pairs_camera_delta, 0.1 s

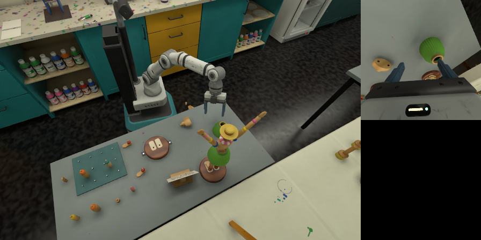R 194 -42 1046, 4 86 50, 92 16 -35, 89. Base. Camera 1662, 1 -57 -82

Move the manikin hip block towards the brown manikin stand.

position x=-38 y=-3 z=+1 rotation rx=+12.2 ry=+11.3 rz=+0.1 | base forward=+0 left=+0 turn_left=+0.0
